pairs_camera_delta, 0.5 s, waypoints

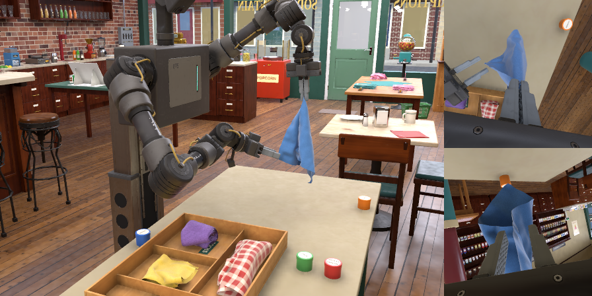R 184 21 1548, 89 30 33, -26 -25 93, 30. L 285 -174 1518, 7 97 21, 92 2 -39, 2. Base. Camera 657, 0 -96 -26

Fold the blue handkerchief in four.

R: position x=+16 y=+6 z=+6 | L: position x=+0 y=+0 z=+0 grip=-2 | base forward=+0 left=+0 turn_left=+0.0
